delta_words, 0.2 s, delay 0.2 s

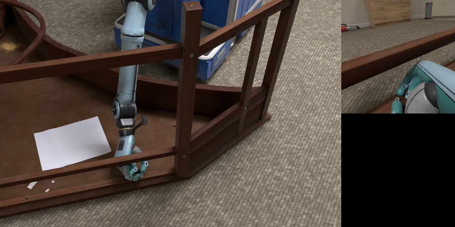R -84 1239 855, 54 77 -34, -53 0 -85, 3, tips 20 40 129, 22 71 130, 8 51 88, -12 48 78, -25 47 71. Camera 1287, 2 72 69, 100 -2 0

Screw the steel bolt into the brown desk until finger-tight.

R right 0 tipaway 0 close 3t500505500i500495500m500500500r500500500l500500500
